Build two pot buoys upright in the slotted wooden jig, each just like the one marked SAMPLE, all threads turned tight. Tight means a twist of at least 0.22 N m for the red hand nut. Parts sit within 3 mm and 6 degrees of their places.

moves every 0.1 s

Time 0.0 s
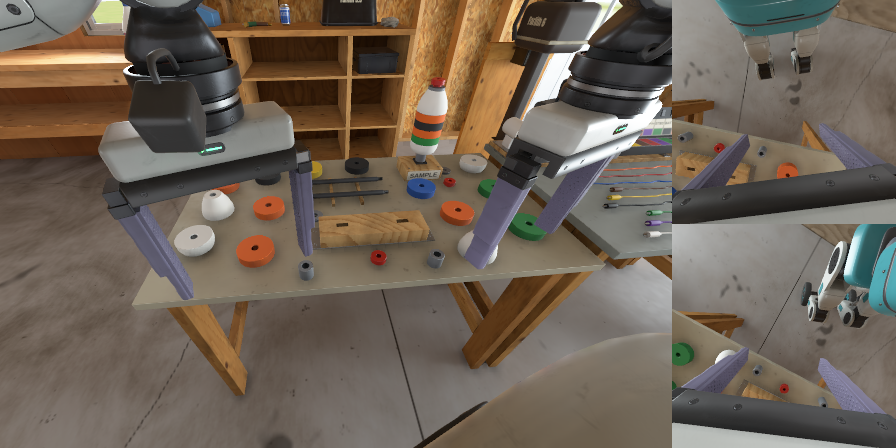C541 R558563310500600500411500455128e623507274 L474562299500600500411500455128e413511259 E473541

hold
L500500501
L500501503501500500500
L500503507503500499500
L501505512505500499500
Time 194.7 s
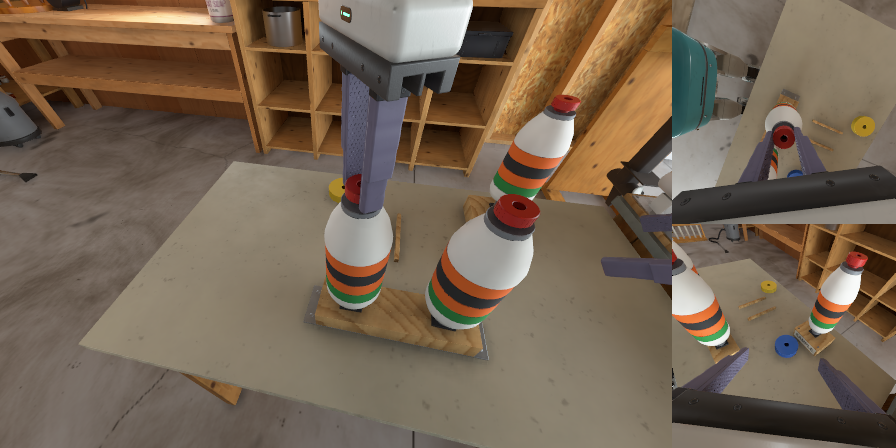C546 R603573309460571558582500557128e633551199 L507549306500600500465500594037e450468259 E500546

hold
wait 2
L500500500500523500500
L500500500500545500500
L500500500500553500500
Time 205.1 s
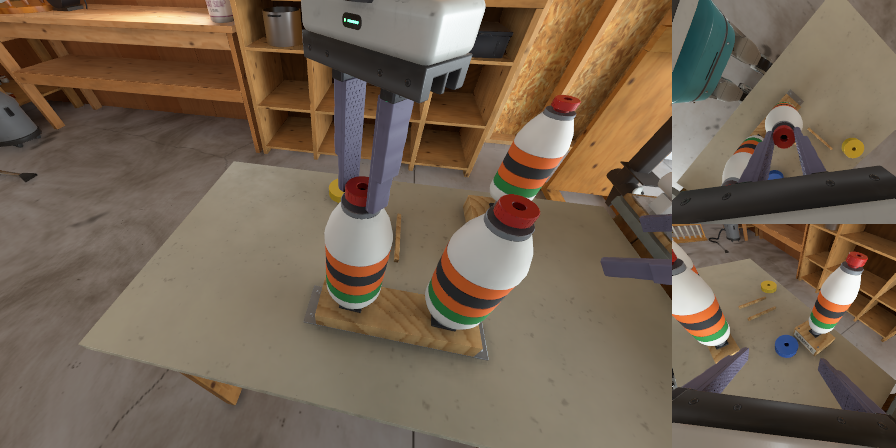C546 R603573309460571558582500557128e633551199 L507549306500600500438500578037e436502293 E500546

hold
hold
hold
hold
L499488500
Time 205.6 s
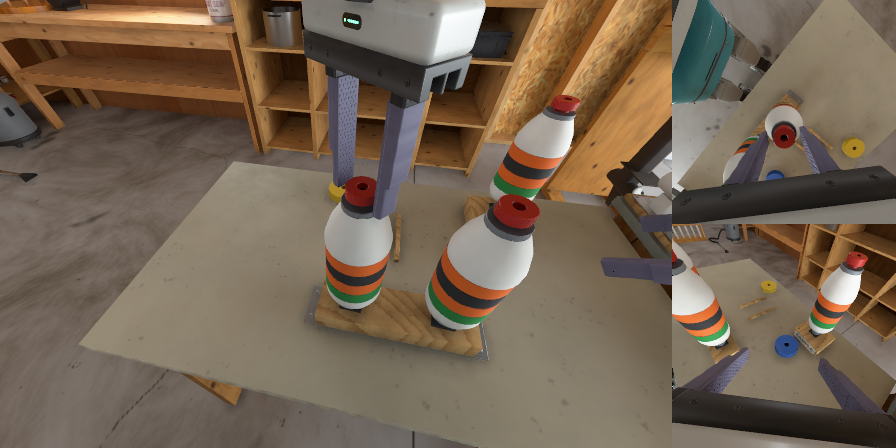C546 R603573309460571558582500557128e633551199 L507549306500600500439500579058e436503293 E500546

L498476500500499500540e503486493
L492473502499495501540e499478488
L484478504498490502540e494479488
L477490507498485503540e488487491
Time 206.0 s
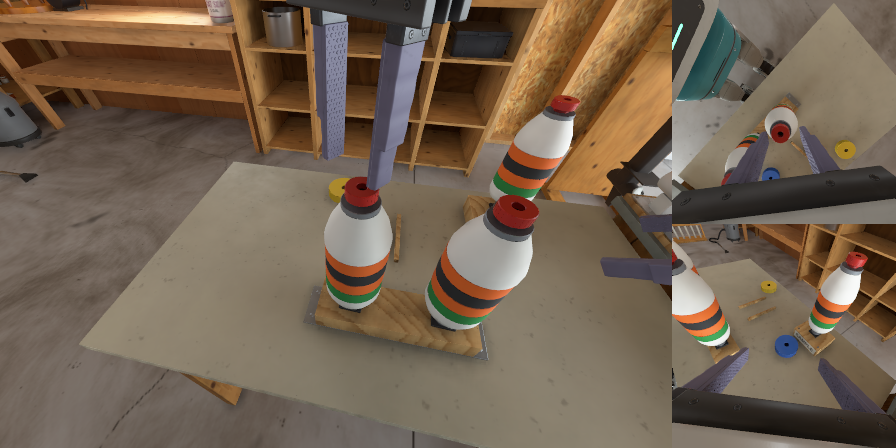C546 R603573309460571558582500557128e633551199 L503539307499600498433500574064e435495289 E500546

L473502508497483503540e484491492
L472508508496482503540e482496495
L472508508496482503525e482501498
L472508508496482503500e482501497
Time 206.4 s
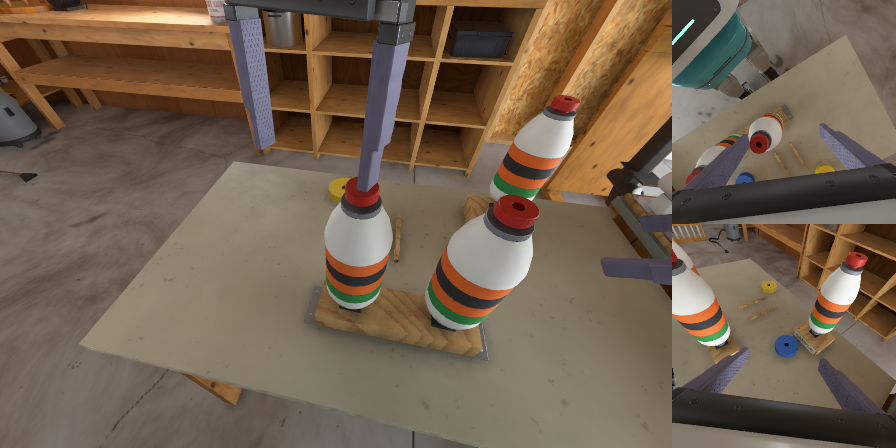C546 R603573309460571558582500557128e633551199 L491541310496600492416500554128e428493287 E500546

L472508509496482502500e483497494
L473507508496482502500e483498494
L473507508496482502500e483503497
L473508508496482502500e483506499
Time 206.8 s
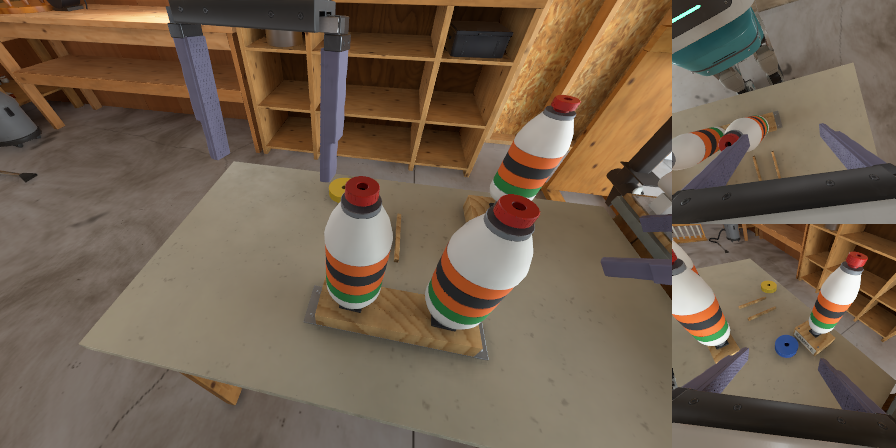C546 R603573309460571558582500557128e633551199 L479544314496599485404500528128e420493285 E500546

L473508508495482501500e482507499
L473507508495482501500e482507498
L474507508496483501500e483507497
L474508508496483500500e483508497
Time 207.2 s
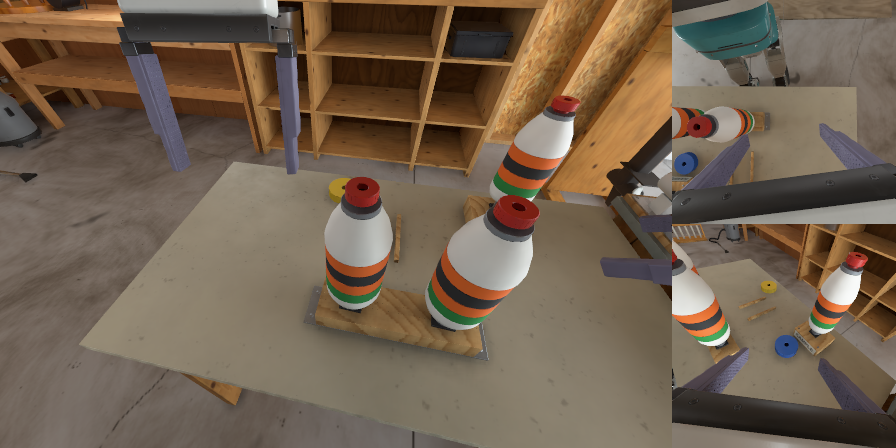C546 R603573309460571558582500557128e633551199 L469548317499598478400500504128e412497284 E500546

L475508508495482500500e484508497
L476508508495482500500
L478507508496482499500
L479507507496482499500
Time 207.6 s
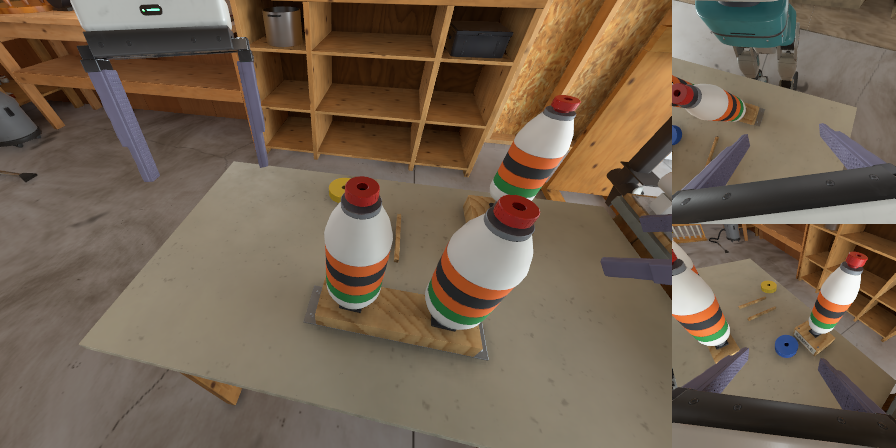C546 R603573309460571558582500557128e633551199 L457551321508595471403500474128e405500283 E500546

L480508507496482499500
L482508508496482498500
L484507508496482498500
L485507507496483498500
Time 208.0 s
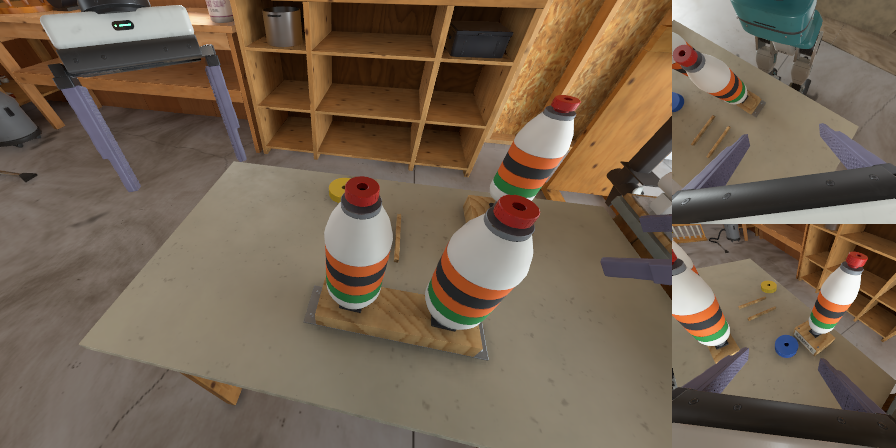C546 R603573309460571558582500557128e633551199 L449555324519593469414500448128e399504281 E500546

L486507507496483497500
L487508507496482497500e487505492
L489508507497482497500
L491507507497482497500
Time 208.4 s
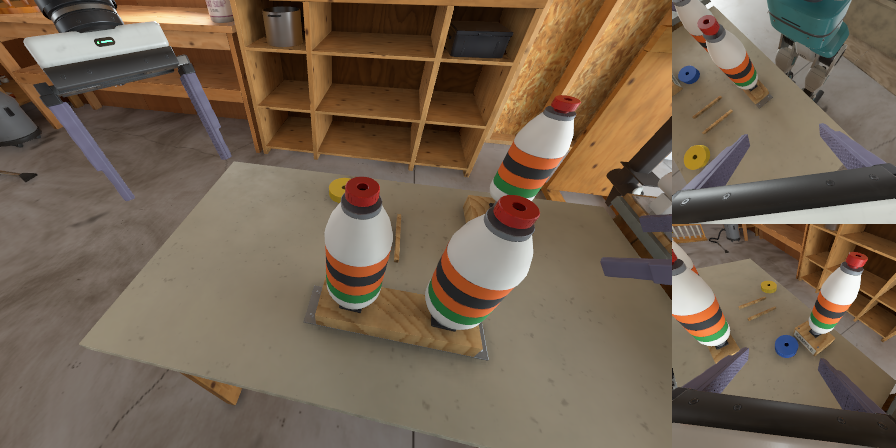C546 R603573309460571558582500557128e633551199 L443558327532590471431500427128e393507278 E500546

L491507507497482497500
L492507507498482496500
L494507507498482496500
L495507507498482496500
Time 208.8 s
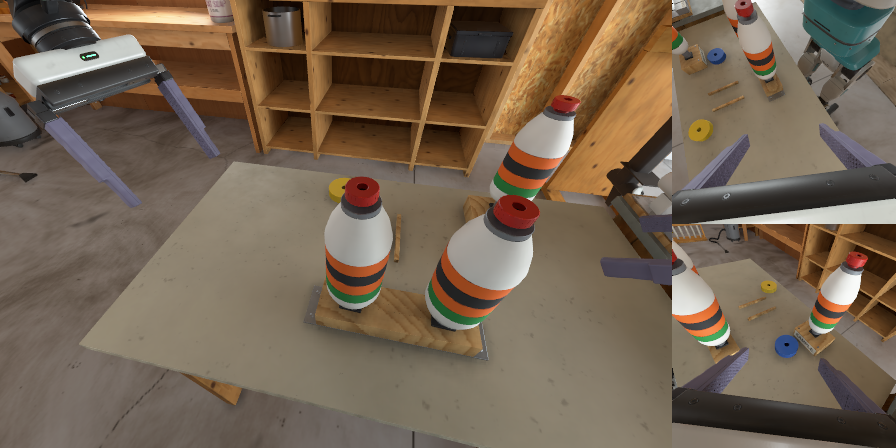C546 R603573309460571558582500557128e633551199 L440561330544587478454500411128e387511275 E500546

L496507507498483496500
L497507507499483495500
L497507507499482495500
L496507507499482495500
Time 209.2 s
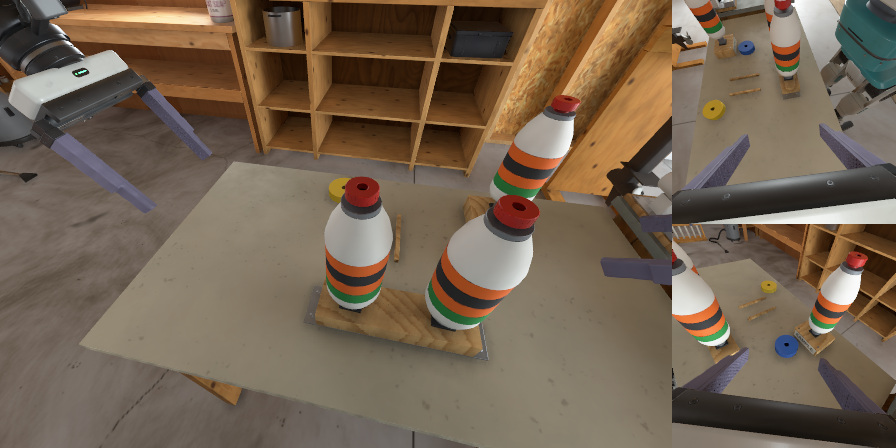C546 R603573309460571558582500557128e633551199 L438564333554583489480500402128e381515269 E500546

L496507508500482495500
L496507508500482496500
L496507508500482496500
L496507508500482495500
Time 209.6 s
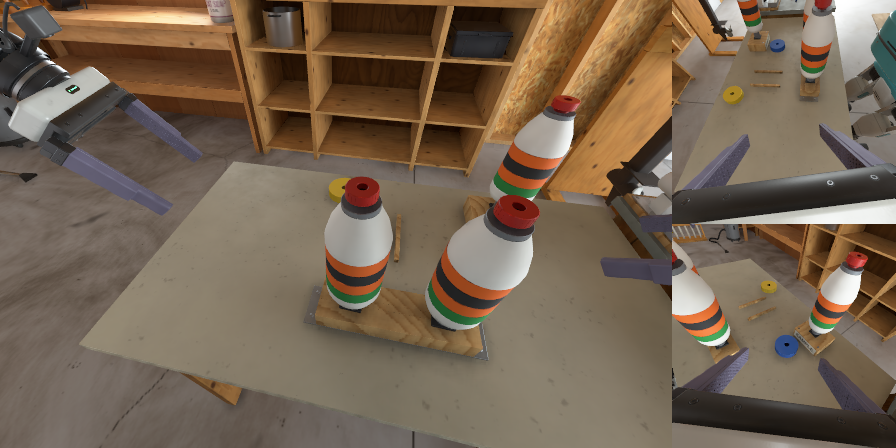C546 R603573309460571558582500557128e633551199 L437567336560580502504500400128e375518262 E500546

L495507508501482495500
L494507508501482495500
L494507508501482496500
L495507508502483496500
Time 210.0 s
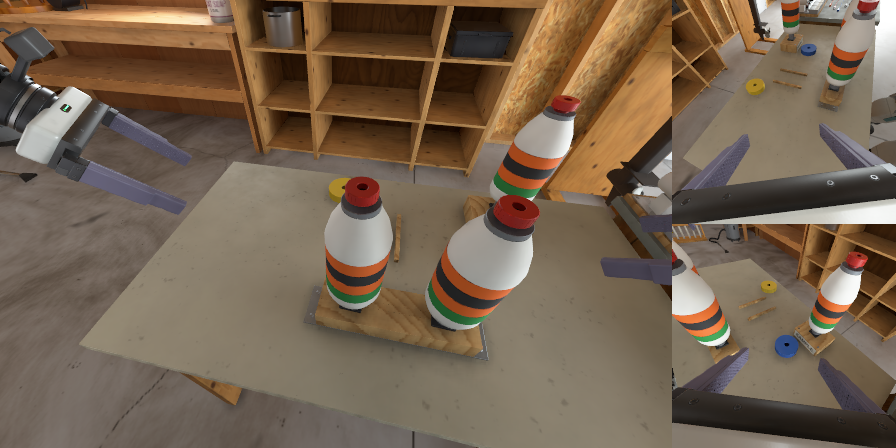C546 R603573309460571558582500557128e633551199 L434571340562575523534500406128e370523253 E500546

L495506508502484496500
L495505507502487497500
L496503505502490498500
L498502502501494498500
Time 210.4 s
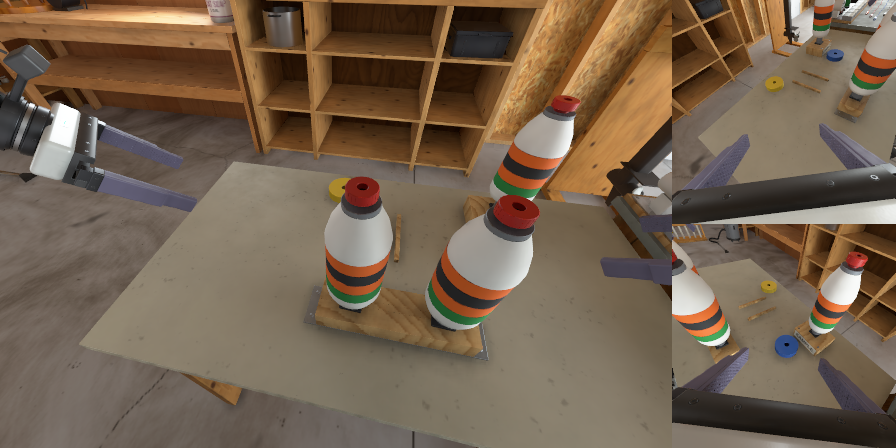C546 R603573309460571558582500557128e633551199 L433573343560571537553500415128e367526247 E500546

hold
hold
hold
L508493496498500503460e503490504
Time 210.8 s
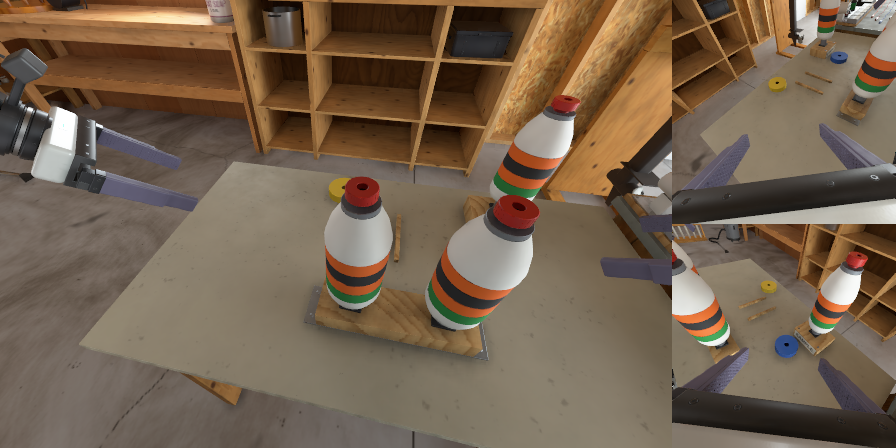C546 R603573309460571558582500557128e633551199 L432573343560570539554500416128e366526247 E500546

L517485492497500505460
L527477488496501507460
L532473485495501508500
L535469483494500509460
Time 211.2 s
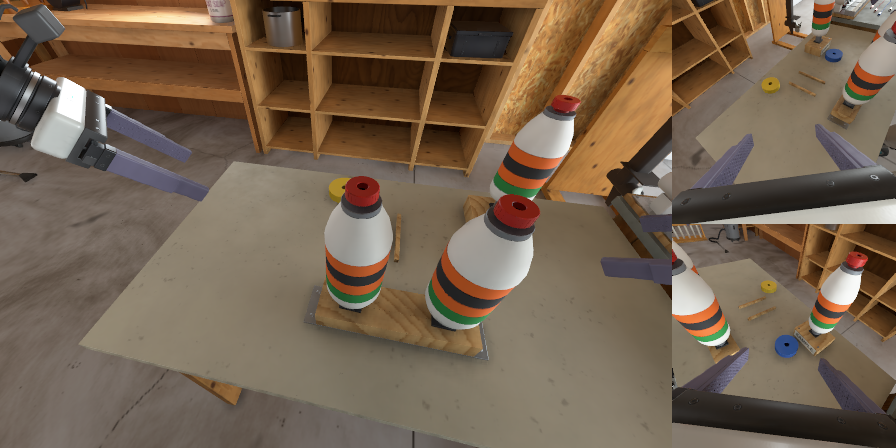C546 R603573309460571558582500557128e633551199 L443564338553578534554500416103e370518251 E500546

L536468482494500509460
L536468481494500509473e524462517
L537468481494500509500e528460516
L538469481494500509500e533461517
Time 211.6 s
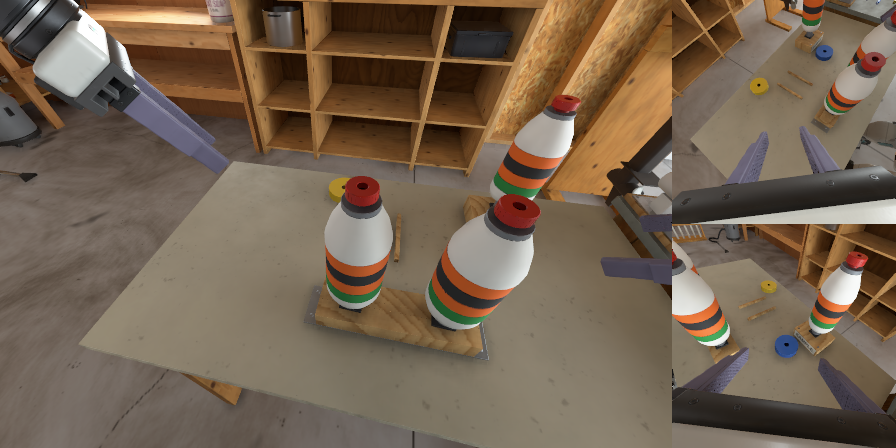C546 R603573309460571558582500557128e633551199 L459550330541587527554500416058e380502258 E500546

L539471481494500509500e538462517
L541476480493500510500e543464516
L543481478493501511500e549467515
L545488477493501511500e553471514
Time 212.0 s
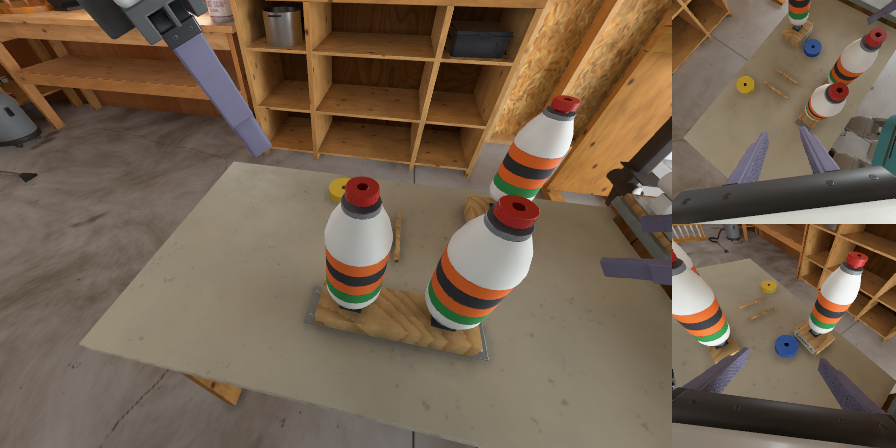C546 R603573309460571558582500557128e633551199 L476539321526595517554500416058e399486266 E500546

L546493477493500511500e556475514
L546498477492500511500e559481513
L545502477492500511500
L541505479493500510500
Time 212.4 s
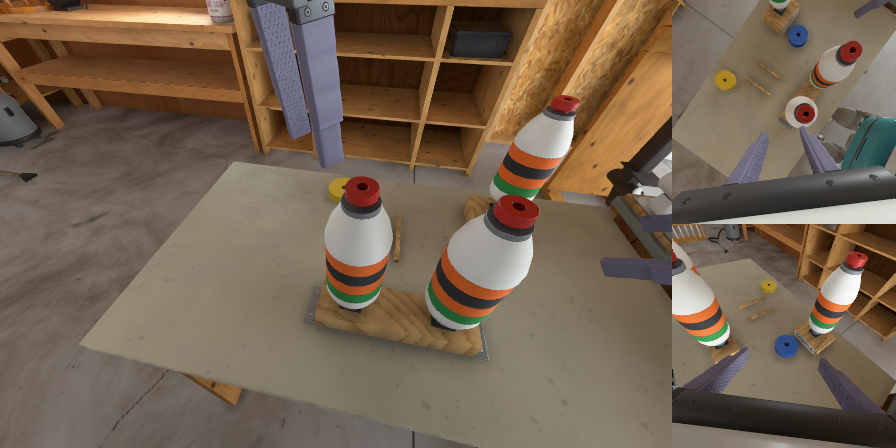C546 R603573309460571558582500557128e633551199 L494537313512599507554500416058e425477271 E500546

L535508482495500508500
L522516489497500505500
L510522495498500502500
L503523499
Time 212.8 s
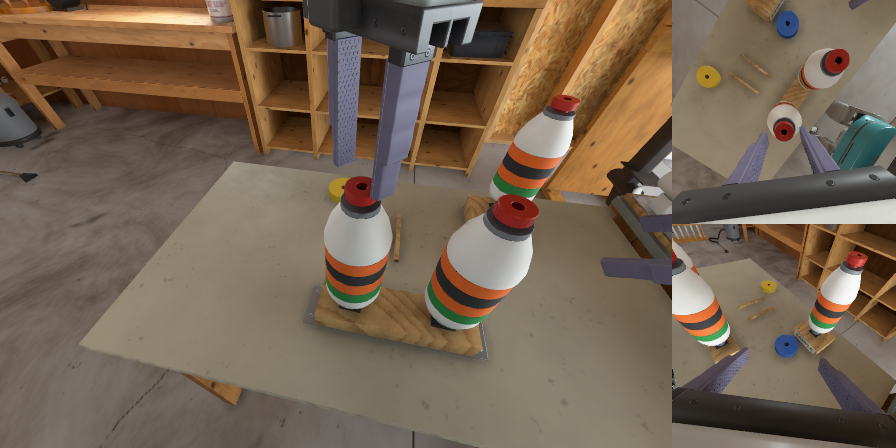C546 R603573309460571558582500557128e633551199 L507544306500600500554500416058e438478274 E500546

L501519500500500500500
L500511500
hold
hold
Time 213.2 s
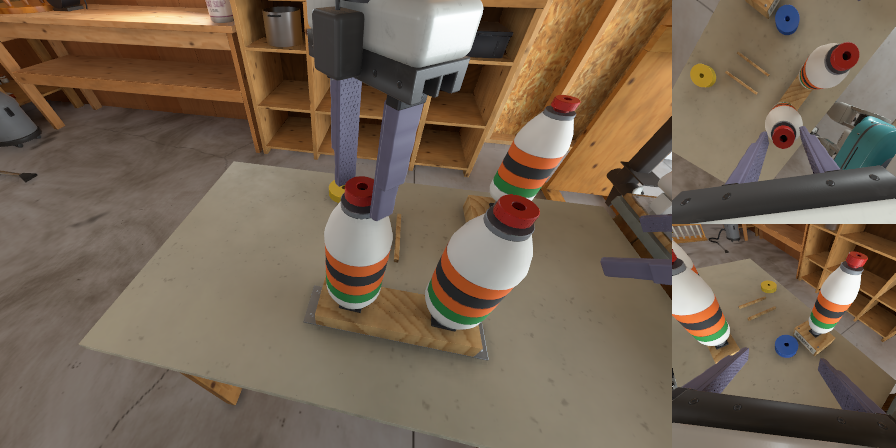C546 R603573309460571558582500557128e633551199 L507549306500600500554500416058e438479276 E500546

L500499500500501500460
L501500500500501500460
L501500500500500500460
hold
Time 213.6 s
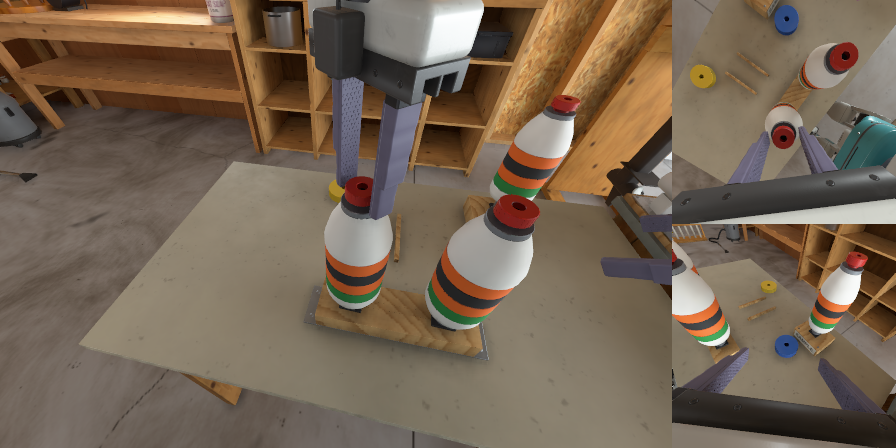C546 R603573309460571558582500557128e633551199 L507549306500600500554500416043e438479276 E500546

L500500500500500500460
L500500500500500500490
L500500500500500500490
L500500500500500500490
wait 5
L500500500500514500500e498501501
L500500500500528500500
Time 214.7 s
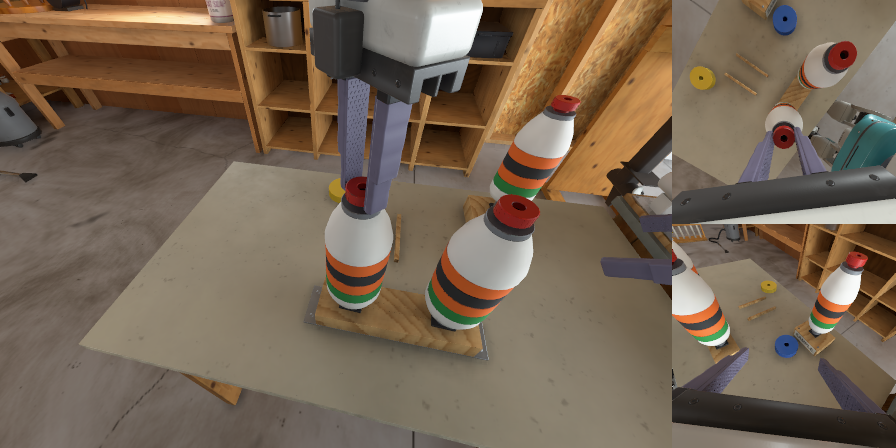C546 R603573309460571558582500557128e633551199 L507549306500600500548500412037e438479276 E500546

L500500500500534500500
L500500500500535500500
L499500500500535500500
L500500500500534500500
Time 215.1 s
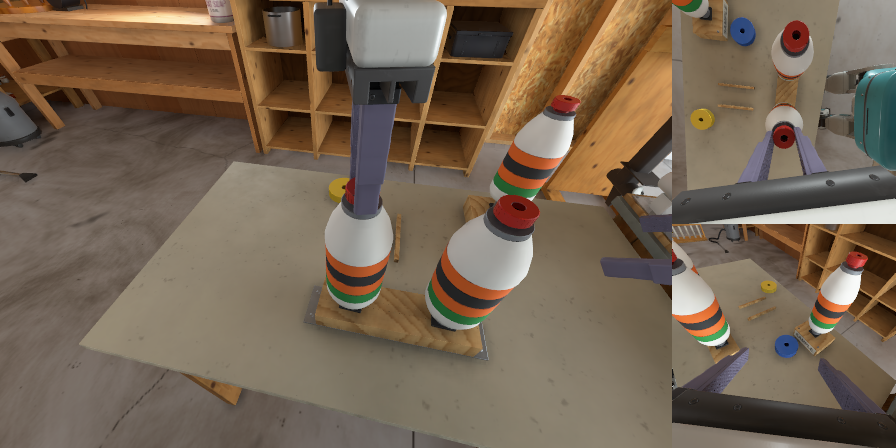C546 R603573309460571558582500557128e633551199 L507549306500600500500500400037e436484280 E500546

L500500500500534500500e498507506
L500500500500532500500
L500500500500520500500
L500500500500509500500
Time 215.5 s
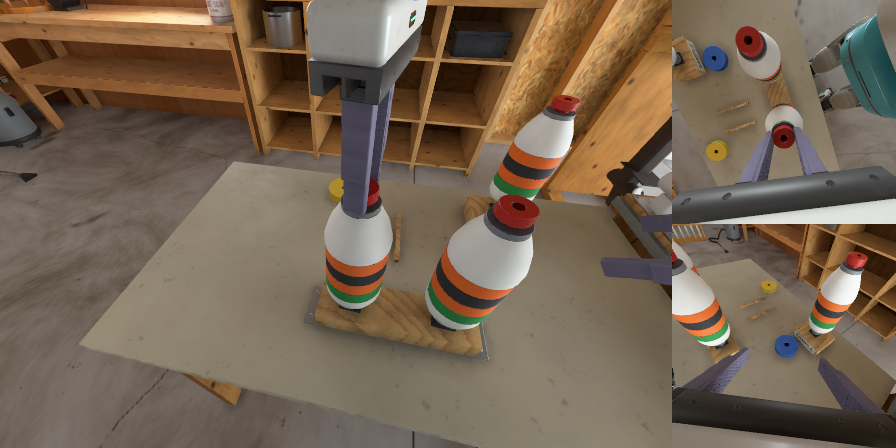C546 R603573309460571558582500557128e633551199 L507549306500600500461500408037e436486282 E500546

hold
hold
L500500500500502500521
hold
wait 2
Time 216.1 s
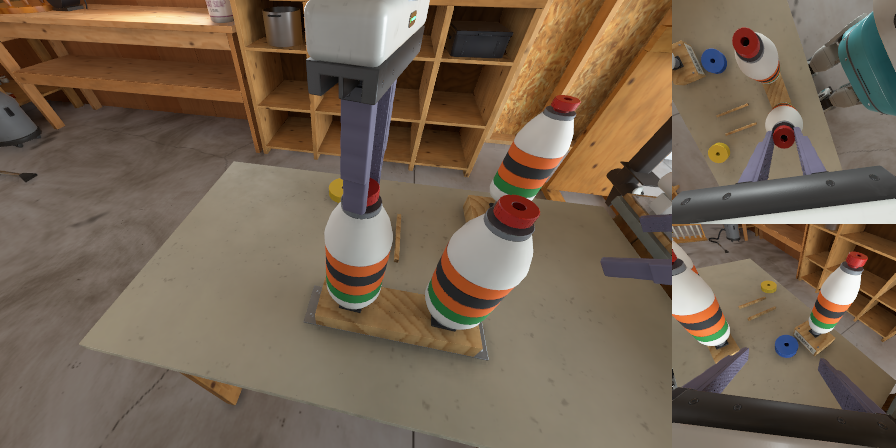C546 R603573309460571558582500557128e633551199 L507549306500600500459500409037e436486283 E500546

hold
hold
hold
hold
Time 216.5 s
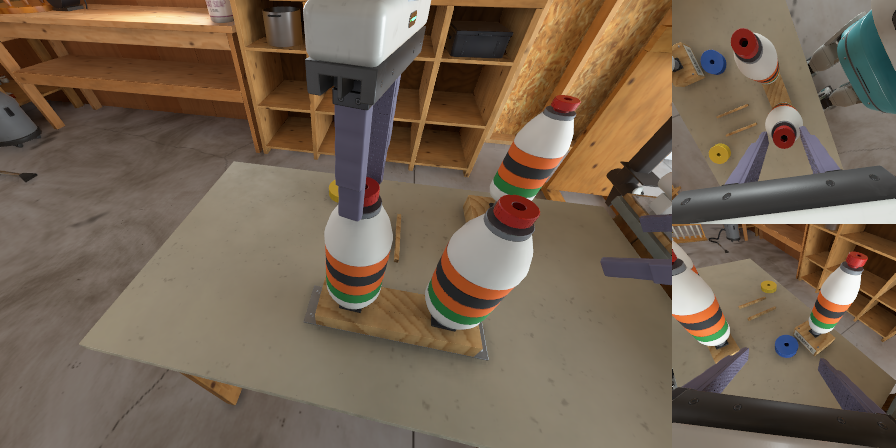C546 R603573309460571558582500557128e633551199 L507549306500600500458500409058e436486283 E500546

L500488500
L498476501500500500540
L487474506500500500540
L474479514500500500540
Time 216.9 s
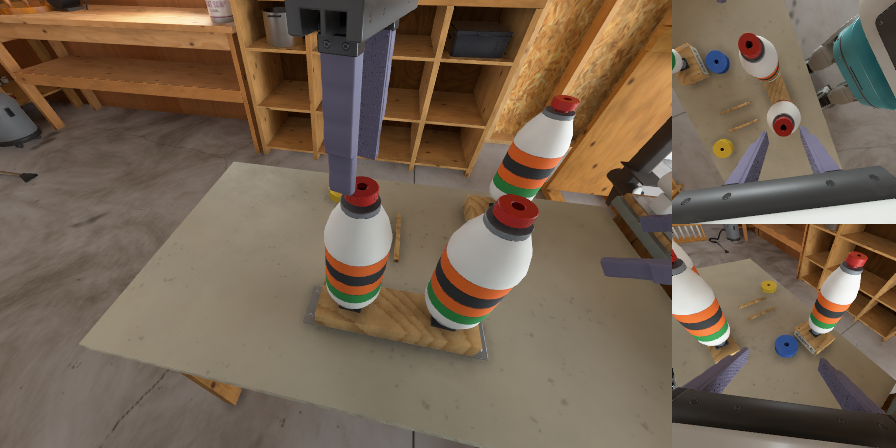C546 R603573309460571558582500557128e632551199 L503540308500600500458500409058e435485281 E500546

L462491521500500500540
L455504524500500501540e468506499
L453511526500500501540
L453510526500500500532
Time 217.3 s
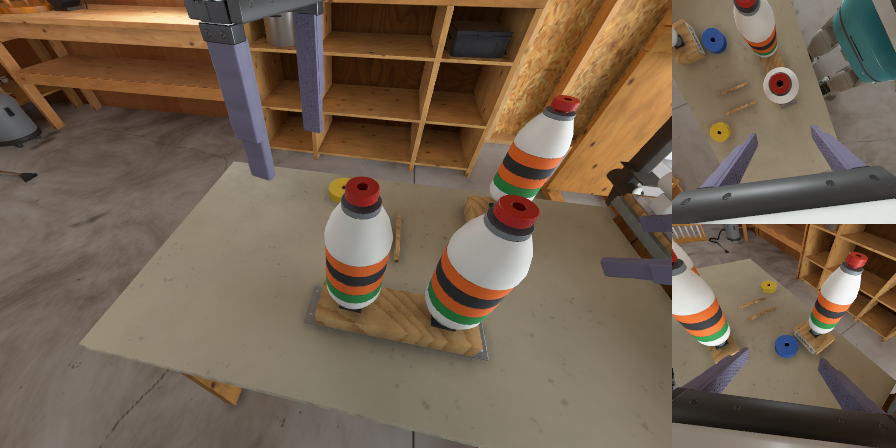C546 R603573309460571558582500557128e633551199 L484542319500600500458500409098e422487281 E500546

L453510526
L453510526
L454510525e477510497
L457509523
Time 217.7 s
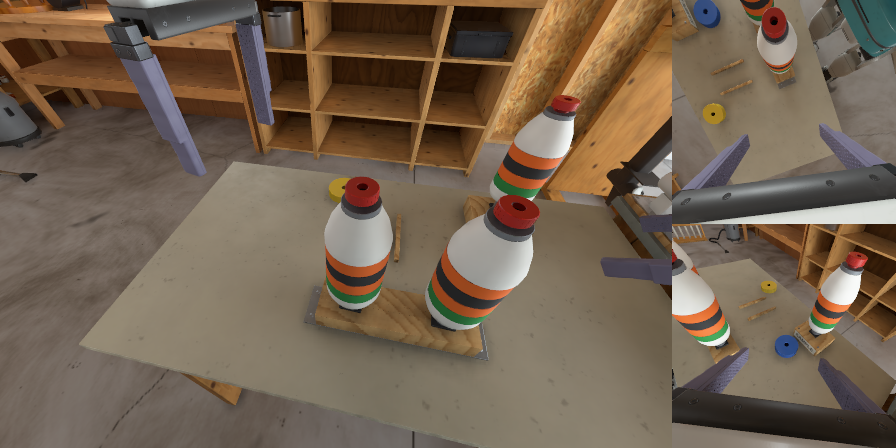C546 R603573309460571558582500557128e633551199 L464546330501600500458500409128e410493281 E500546

L465507519
L474506514
L486503508
hold
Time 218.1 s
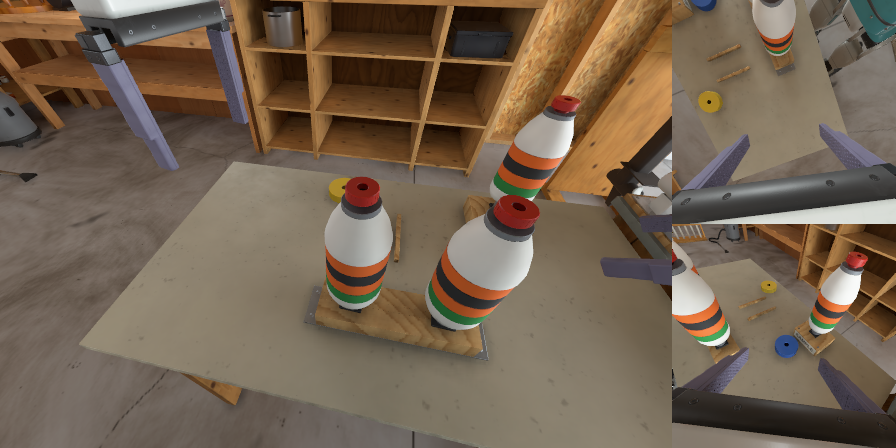C546 R603573309460571558582500557128e633551199 L454548335501600500458500409128e405497280 E500546

hold
hold
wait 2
L501499500
hold
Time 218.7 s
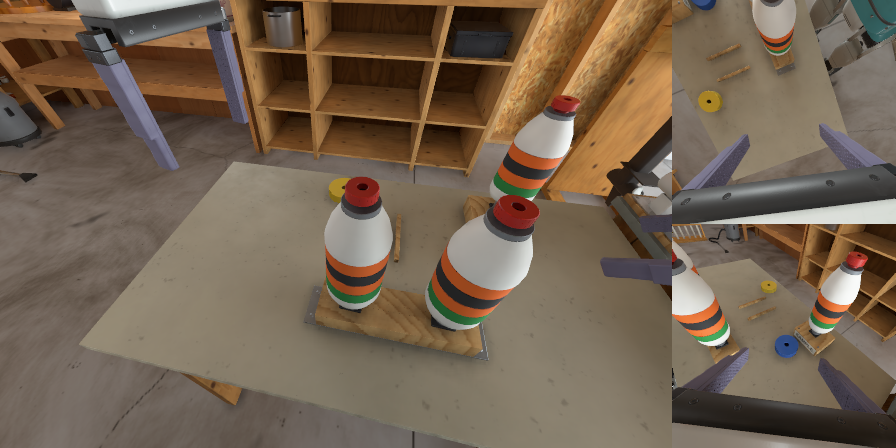C546 R603573309460571558582500557128e633551199 L454548335500600500458500409128e405497280 E500546

hold
hold
hold
hold
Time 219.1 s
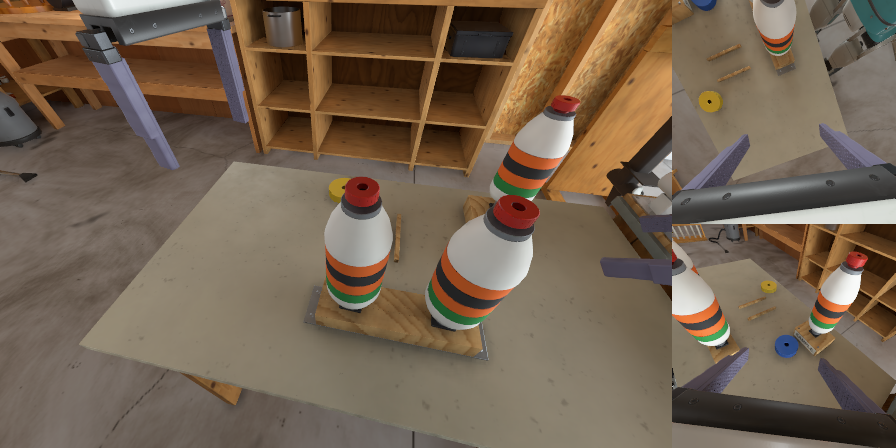C546 R603573309460571558582500557128e633551199 L455548335500600500458500409128e405496280 E500546

hold
hold
hold
hold
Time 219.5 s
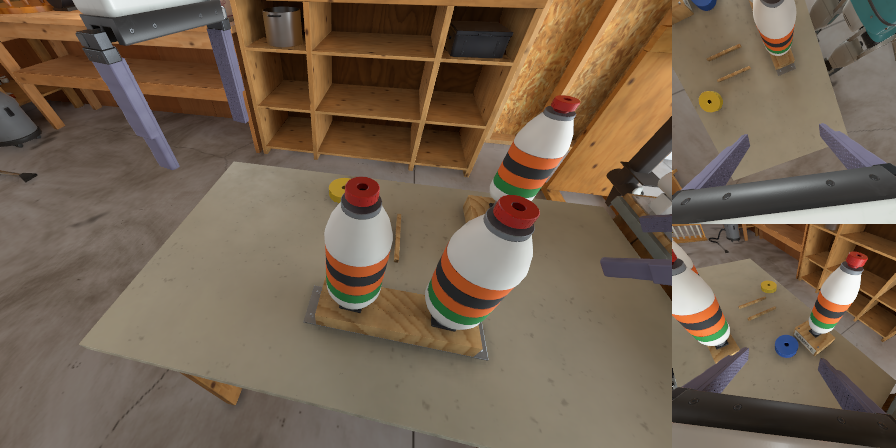C546 R603573309460571558582500557128e633551199 L455548335500600500458500409128e405496280 E500546

done
